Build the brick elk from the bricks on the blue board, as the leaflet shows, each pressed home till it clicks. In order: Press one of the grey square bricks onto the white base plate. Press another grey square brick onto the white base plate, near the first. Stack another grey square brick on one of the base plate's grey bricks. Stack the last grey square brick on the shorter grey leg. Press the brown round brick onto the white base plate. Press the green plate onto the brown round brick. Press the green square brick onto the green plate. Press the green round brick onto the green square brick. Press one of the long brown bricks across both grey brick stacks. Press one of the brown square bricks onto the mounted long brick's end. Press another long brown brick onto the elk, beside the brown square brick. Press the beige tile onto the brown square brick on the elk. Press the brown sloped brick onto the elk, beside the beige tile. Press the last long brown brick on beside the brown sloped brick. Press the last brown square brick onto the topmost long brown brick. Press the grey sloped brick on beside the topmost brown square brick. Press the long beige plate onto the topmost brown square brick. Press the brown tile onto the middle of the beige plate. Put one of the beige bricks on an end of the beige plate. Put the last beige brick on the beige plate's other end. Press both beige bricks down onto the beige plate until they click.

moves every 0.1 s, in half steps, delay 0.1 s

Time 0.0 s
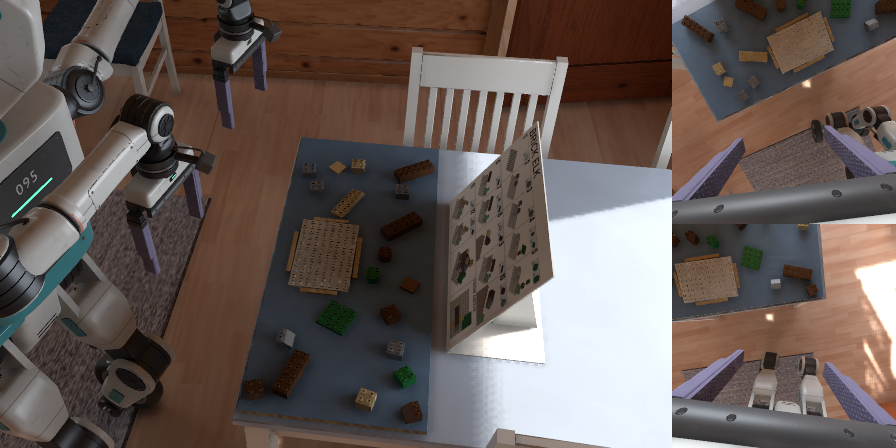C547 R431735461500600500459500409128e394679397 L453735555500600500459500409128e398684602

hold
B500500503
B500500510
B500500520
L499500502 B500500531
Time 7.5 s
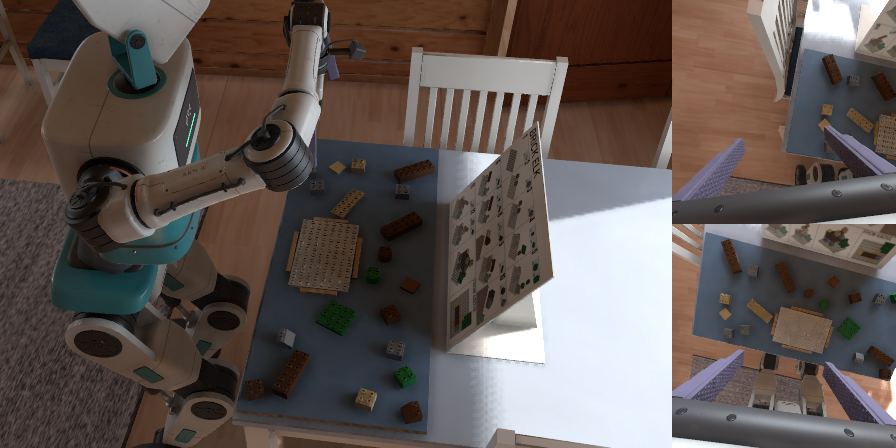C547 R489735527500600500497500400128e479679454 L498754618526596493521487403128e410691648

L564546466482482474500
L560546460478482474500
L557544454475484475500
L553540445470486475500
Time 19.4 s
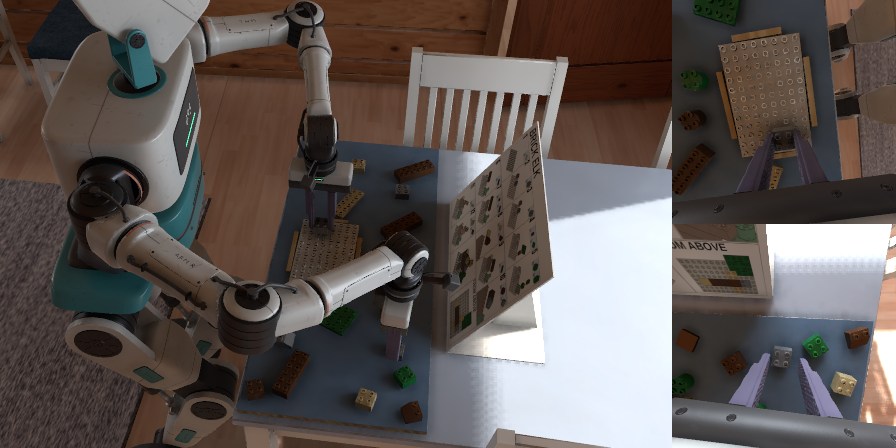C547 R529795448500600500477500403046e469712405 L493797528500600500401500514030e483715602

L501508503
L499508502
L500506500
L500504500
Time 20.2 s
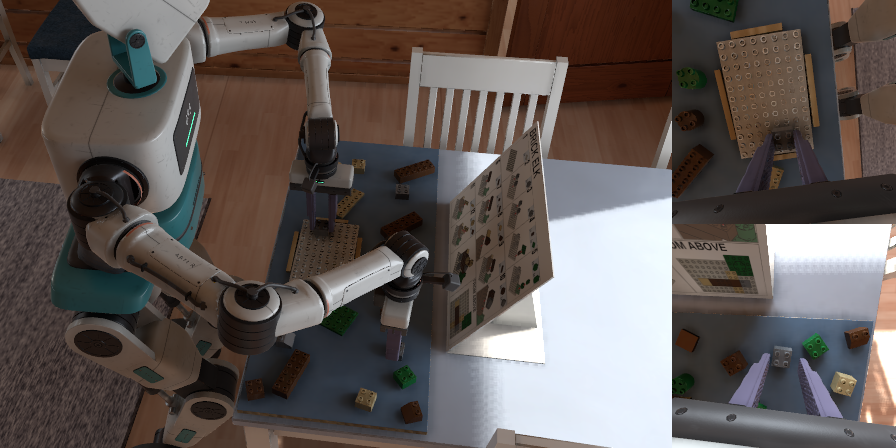C547 R529795448500600500477500403046e469712405 L493799528500600500401500514030e483716602

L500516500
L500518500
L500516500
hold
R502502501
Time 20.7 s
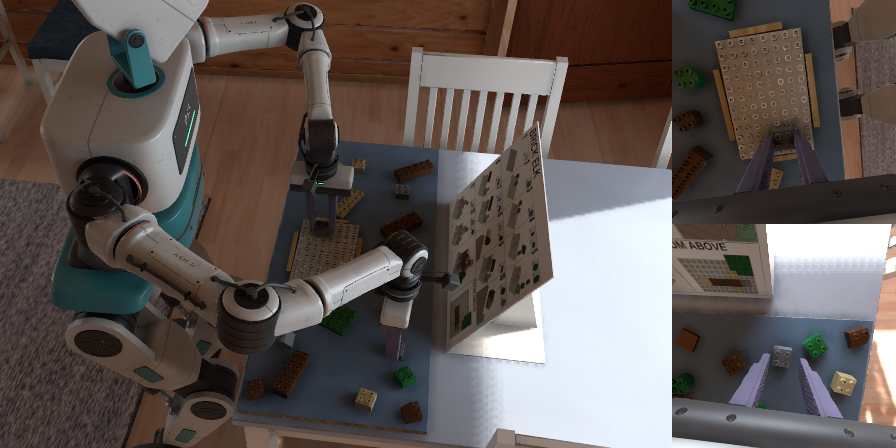C547 R529795448500600500477500403046e469712405 L493799528500600500401500514030e483717601

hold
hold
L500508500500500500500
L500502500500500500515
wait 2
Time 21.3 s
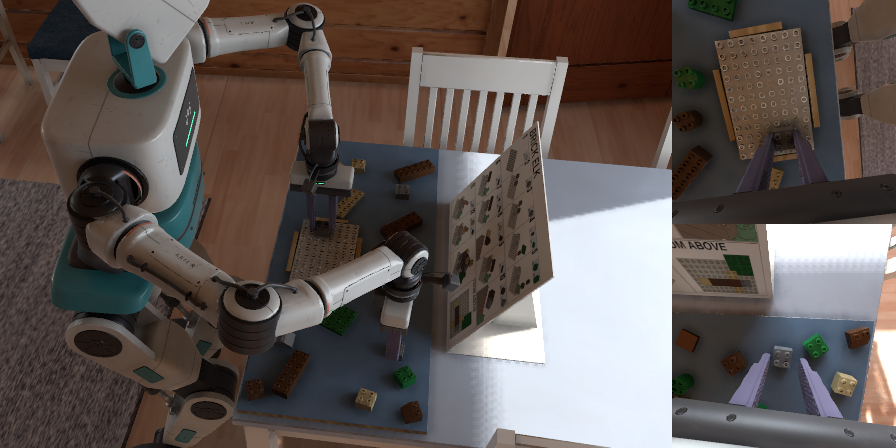C547 R529795448500600500477500403046e469712405 L493799528500600500401500515030e483717601

hold
hold
hold
L500498500
hold
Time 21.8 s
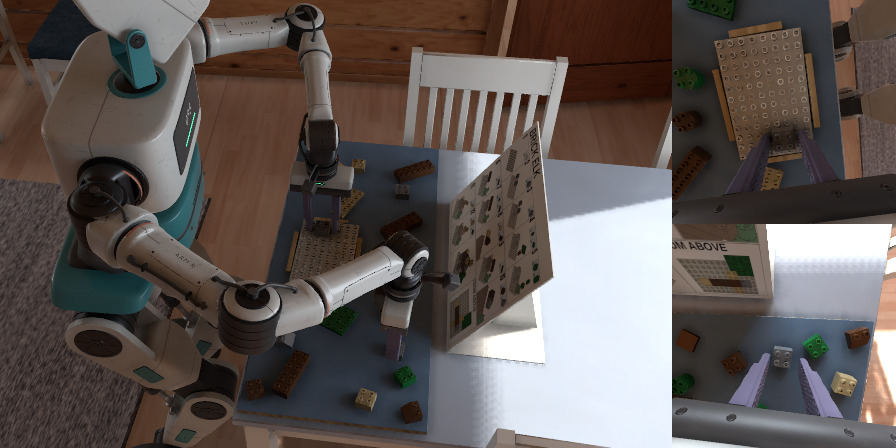C547 R529795448500600500477500403046e469712405 L493800528500600500401500514045e483717601

hold
hold
L500484500
L501468503500502500500
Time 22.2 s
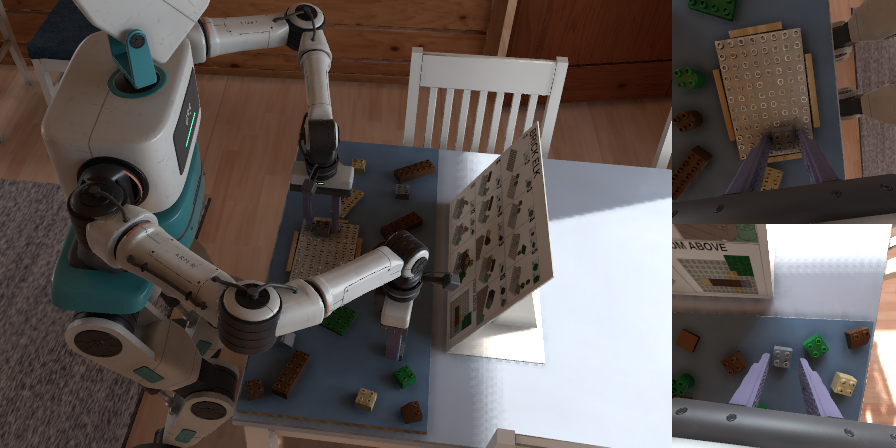C547 R529795448500600500477500403046e469712405 L493798528500600500401500514045e483716602

L500462513500508500500
L498466524500514500500
L495478538502522501500
L496492550502530501500e480486541
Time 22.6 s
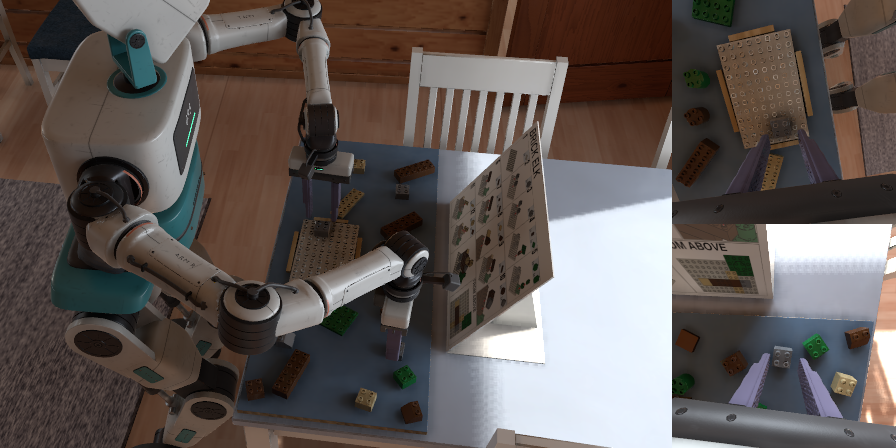C547 R529795448500600500477500403046e469712405 L493792532500600500402500522045e482713605

L496498557500534500500e473484549
L494500561500536500500e467490557
L493498562500538500500
L492500564502538501500
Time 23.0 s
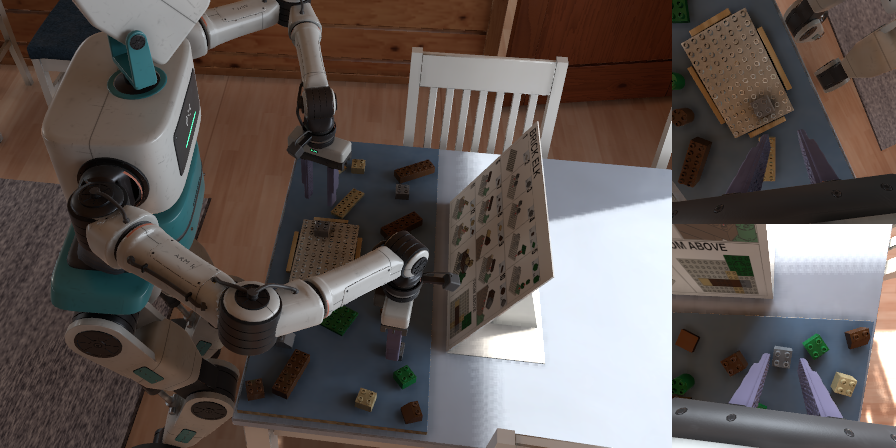C547 R529795448500600500477500403046e469713405 L492791545500600500412500547045e476710616

L495500563502538501500
L495500563500538500500
L495498563500538500500
L495500563502538501500
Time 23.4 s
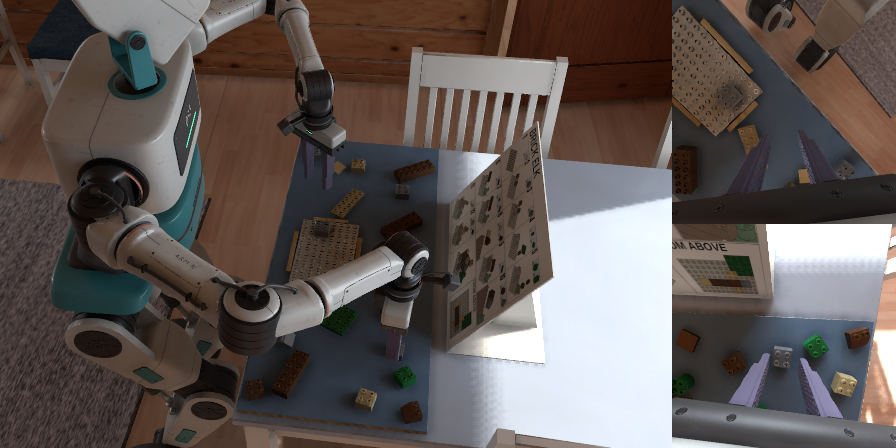C547 R529795448500600500477500403046e469713405 L491791559500600500429500570045e466710627

L496500562502538501500
L495500563500538500500
L493498562500538500500
L493498562502538501500
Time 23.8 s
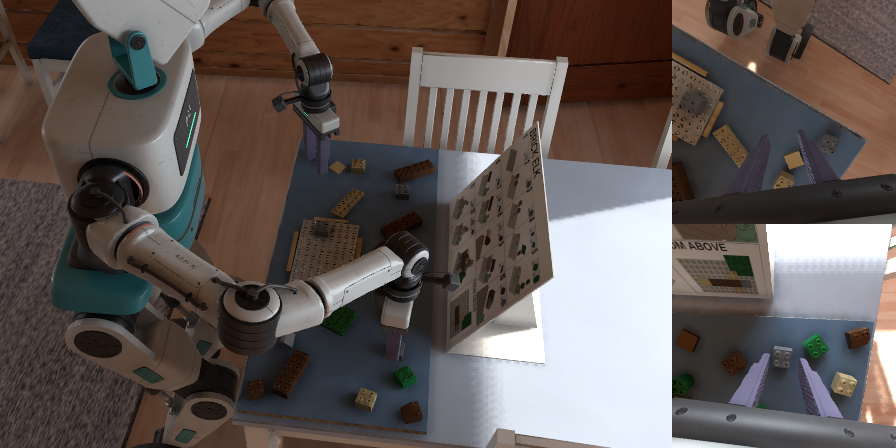C547 R529795448500600500477500403046e469713405 L489791573500600500452500587045e455710637

L495500563502538501500e452494529
L496502562500536500500
L495502554500532500500
L495506547502528501500
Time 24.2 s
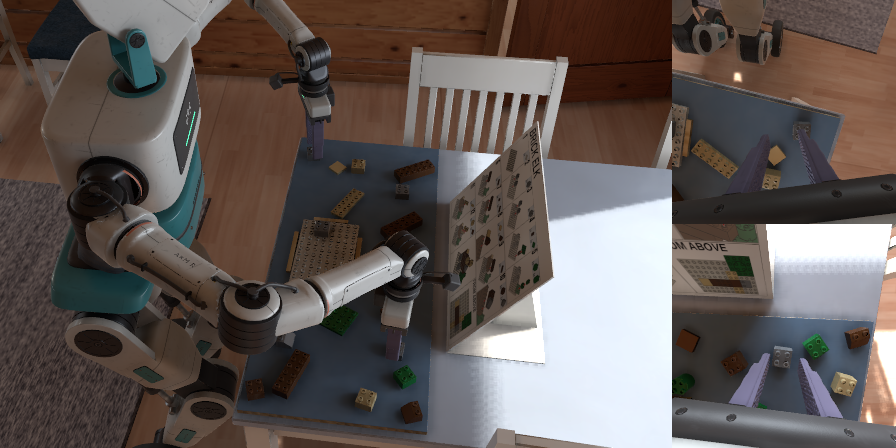C547 R529795448500600500477500403046e469712405 L488790586500600500477500597045e443709643

L497516535502522501500
L497524521500514500500
L499522511
L500516504501502498500
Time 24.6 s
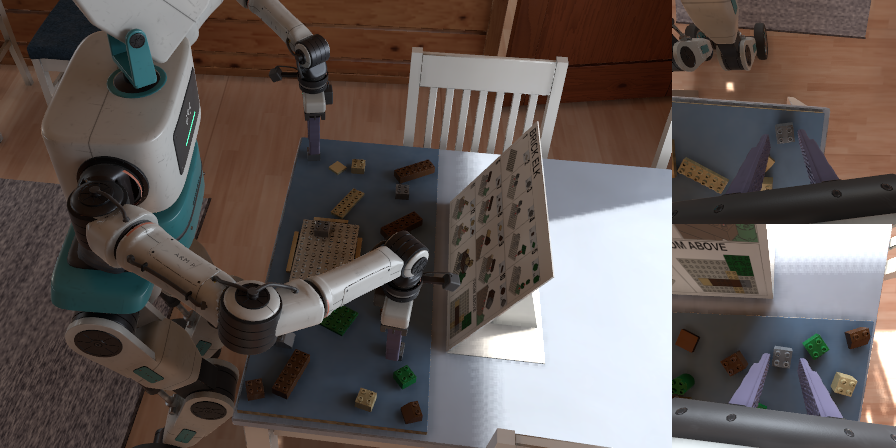C547 R529795448500600500477500403046e469712405 L487794593500600500491500600045e437710646

hold
L500502500
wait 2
L500502500
L503506499499500502500
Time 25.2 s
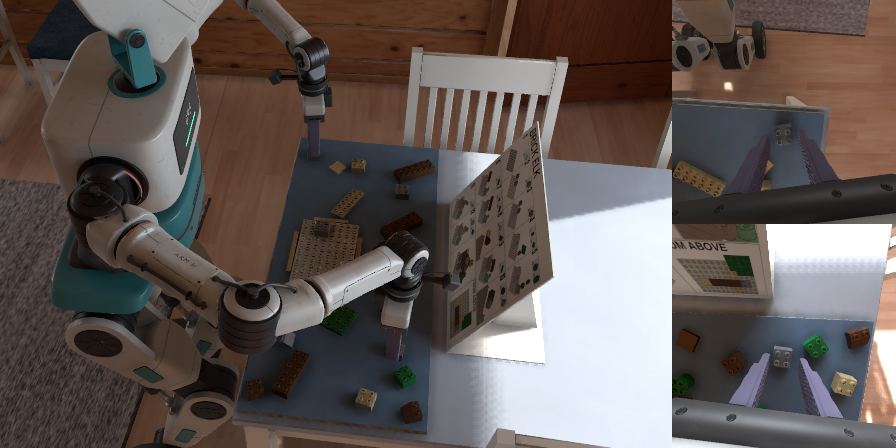C547 R529795448500600500477500403046e469712405 L488796593500600500492500600045e437711646

L503510499
L501512498
L500512500
L500510500
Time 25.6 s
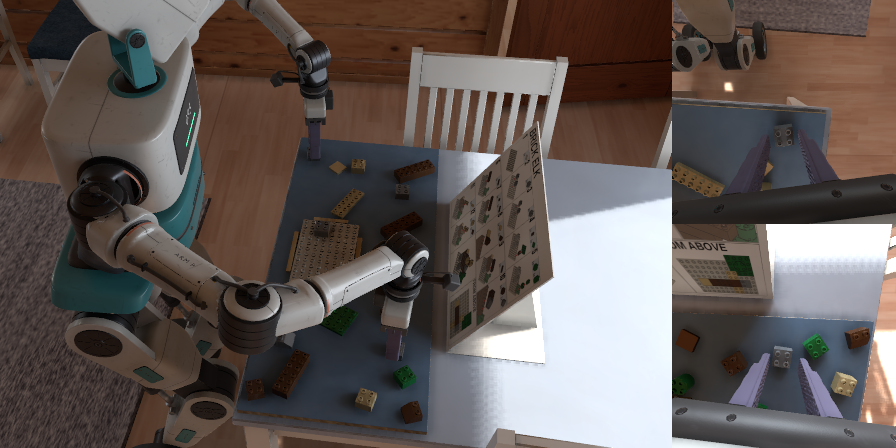C547 R529795448500600500477500403046e469712405 L488798593499600500492500600045e438711645

L500510500
L500510500
L500510500
L500508500
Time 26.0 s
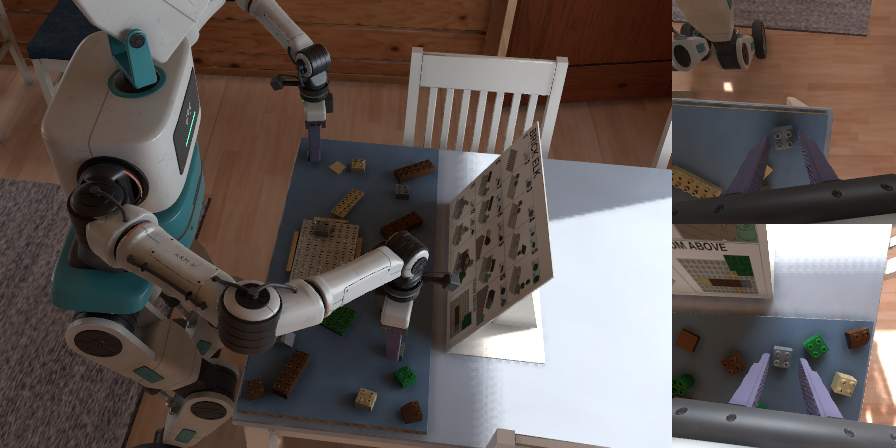C547 R529795448500600500477500403046e469712405 L488800593500600500492500600045e438712645

L500506500
hold
L500502500
L500502500500500500460
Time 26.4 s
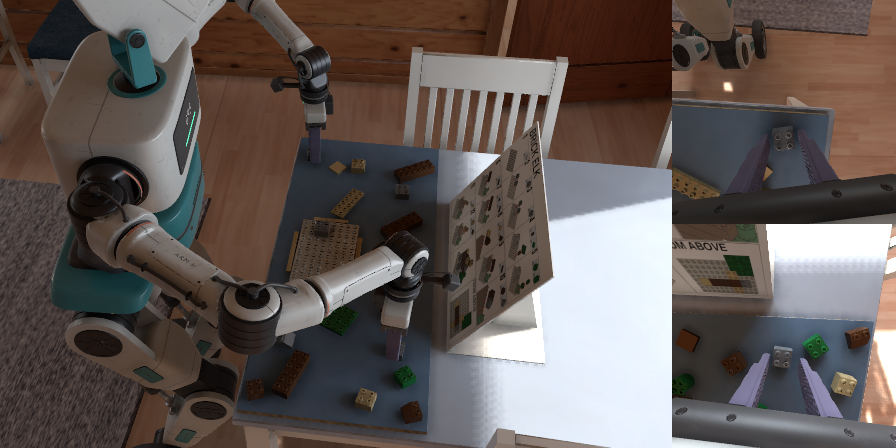C547 R529795448500600500477500403046e469712405 L488801593500600500492500600045e439712645

L500500500500500500460
L500500500500500500460
hold
hold
L499500502500500500490
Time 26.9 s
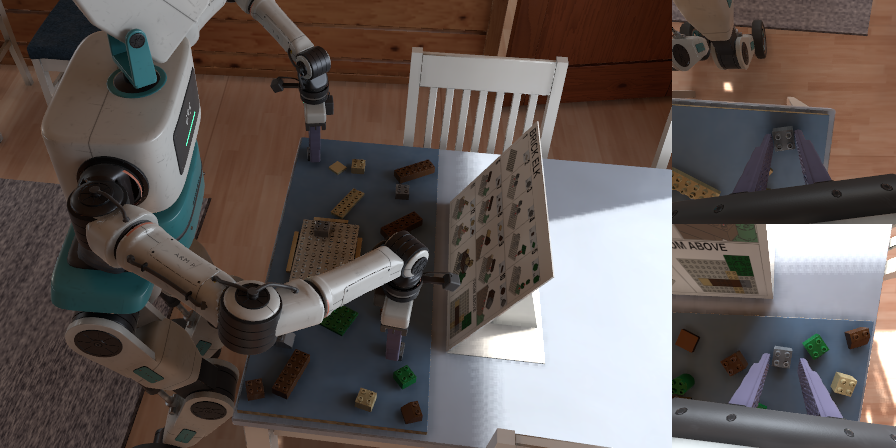C547 R529795448500600500477500403046e469712405 L488801593500600500492500600031e439712645

L499500502500500500490
L500500500500500500490
hold
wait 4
L499484497500502500500
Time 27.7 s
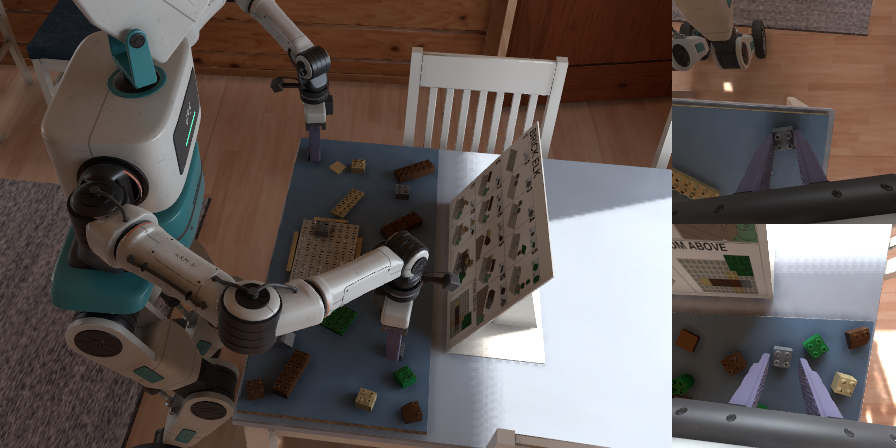C547 R529795448500600500477500403046e469712405 L488801593500600500492500600030e439712645

L499470493500504500500
L501468482500510500500
L502474471500520500500
L501482457500528500500
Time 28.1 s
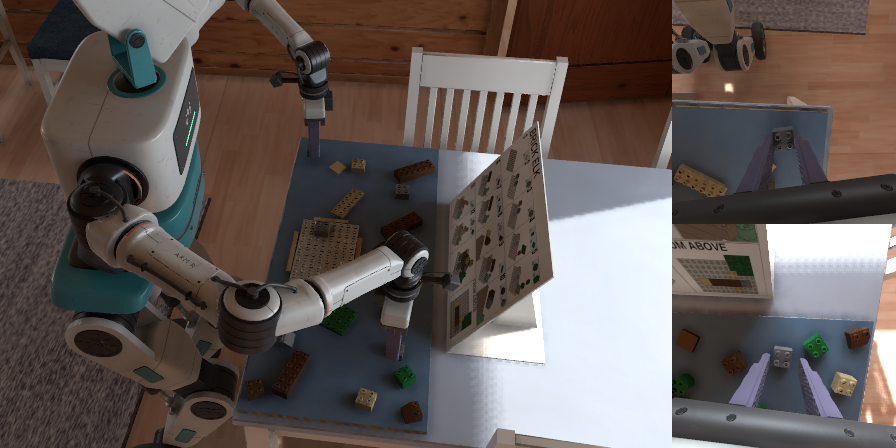C547 R529795448500600500477500403046e469712405 L488796591500600500496500600030e439711645

L502488446500534500500e544492481
L502492442500536500500e551490478
L502494442500536500500
L502496442500536500500
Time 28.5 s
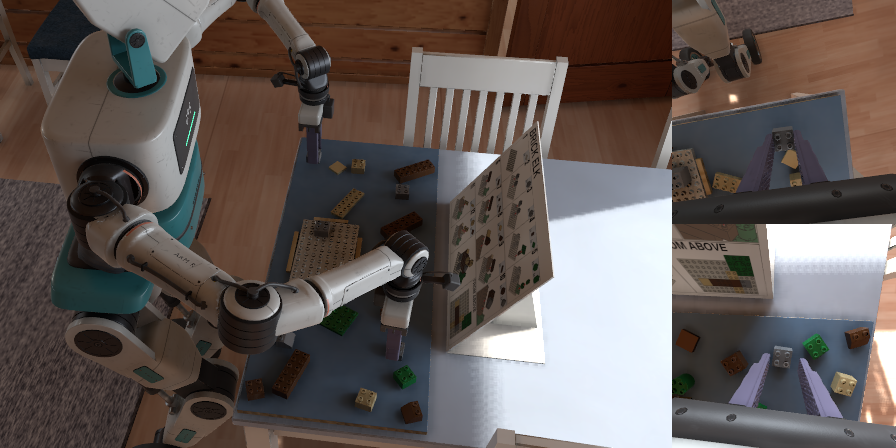C547 R529795448500600500477500403046e469712405 L488793580500600501520500598030e448710641

L502494442497536501500
L502494442497538501500
L502494442500538500500
L502496442500536500500
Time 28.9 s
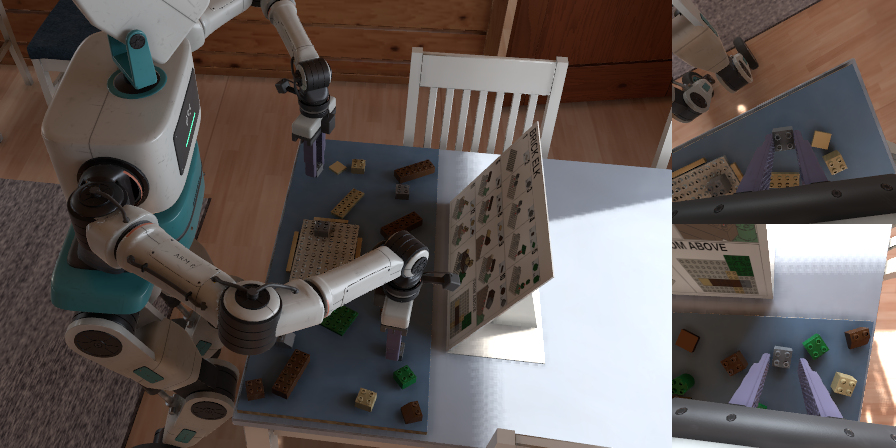C547 R529795448500600500477500403046e469712405 L489792568500600500546500589030e458709634

L502494442498536499500
L502494442498538499500e541492458
L504494443500536500500
L504494443500536500500
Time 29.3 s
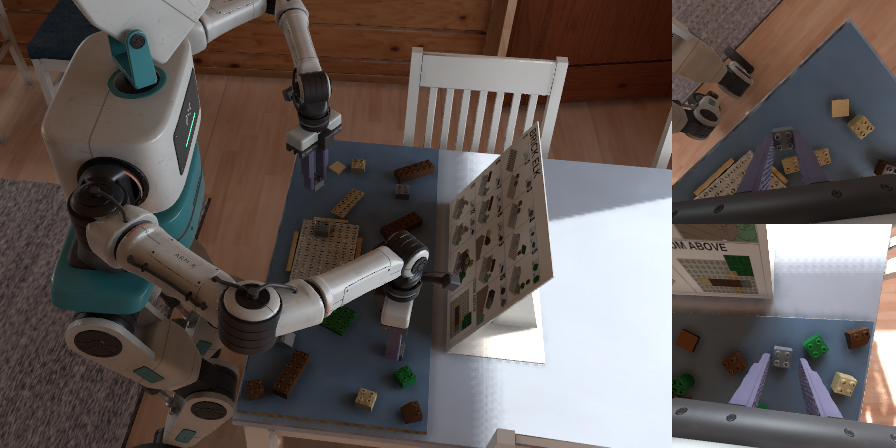C547 R529795448500600500477500403046e469712405 L489791555500600500569500572030e468709625

L502494442498538499500
L502494442498536499500
L502496442500536500500
L502498442500538500500
